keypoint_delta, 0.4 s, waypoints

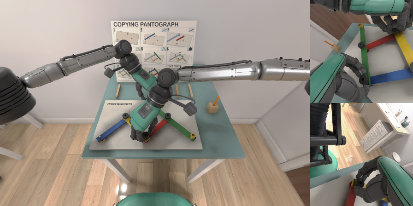R -31 415 201, 0 100 0, -78 1 -62, 16, tips 15 32 124, 24 62 125, 7 64 125, -10 40 61, -21 40 55. L -35 415 370, -1 100 0, -89 -1 45, 27, tips 15 -26 124, 24 -68 125, 6 -68 125, -10 -41 58, -22 -41 53. Base. Head 0 40. Camera 473, 0 77 64, 100 0 0

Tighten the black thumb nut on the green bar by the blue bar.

R500501500492500478505500522t502511497i499495498m499493497r500501497l500501497 L499500501492499467510499528t500502500i500499500m500499500r500501506l501502505 B500500500
